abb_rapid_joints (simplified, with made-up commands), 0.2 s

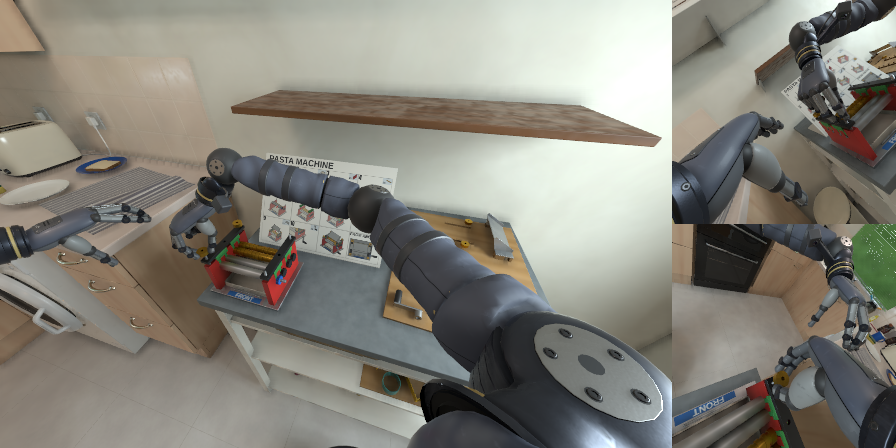R joints 83 18 -72 66 98 -68 -35, 621 10 154, 2 3 -100, 18 98 3, 17, tips 14 30 124, 24 61 125, 6 64 125, -10 42 56, -22 42 51. L joints 66 26 -34 52 107 -71 -64, 702 140 194, 19 -54 -82, -27 78 -57, 96, tips 15 12 123, 21 -106 124, 4 -106 125, -13 -107 122, -28 -104 102. Torso joints 683. Base. Head -33 39. Camera 122 -47 546, 65 -43 -63, -55 -84 0
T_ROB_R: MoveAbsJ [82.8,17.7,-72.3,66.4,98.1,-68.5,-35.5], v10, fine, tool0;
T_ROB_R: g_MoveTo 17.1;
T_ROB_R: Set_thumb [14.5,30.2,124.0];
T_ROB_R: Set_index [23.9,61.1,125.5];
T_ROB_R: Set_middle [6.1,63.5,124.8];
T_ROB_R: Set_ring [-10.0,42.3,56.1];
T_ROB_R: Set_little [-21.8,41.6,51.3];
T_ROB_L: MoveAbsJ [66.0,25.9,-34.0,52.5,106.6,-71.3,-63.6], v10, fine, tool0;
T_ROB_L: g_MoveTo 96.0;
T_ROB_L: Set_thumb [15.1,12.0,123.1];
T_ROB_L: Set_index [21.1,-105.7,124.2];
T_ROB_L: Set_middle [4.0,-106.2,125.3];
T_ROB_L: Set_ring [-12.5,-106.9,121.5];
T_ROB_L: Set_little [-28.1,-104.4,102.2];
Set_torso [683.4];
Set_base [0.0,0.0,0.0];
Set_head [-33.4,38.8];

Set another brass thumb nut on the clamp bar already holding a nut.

T_ROB_R: MoveAbsJ [82.5,17.7,-72.3,66.4,98.0,-68.3,-35.6], v10, fine, tool0;
T_ROB_R: g_MoveTo 2.1;
T_ROB_R: Set_thumb [16.0,44.3,120.3];
T_ROB_R: Set_index [22.5,53.6,123.2];
T_ROB_R: Set_middle [5.7,57.5,123.0];
T_ROB_R: Set_ring [-10.4,41.9,56.5];
T_ROB_R: Set_little [-21.1,40.7,52.0];
Set_base [-0.1,-0.1,0.0];
Set_head [-33.2,38.8];
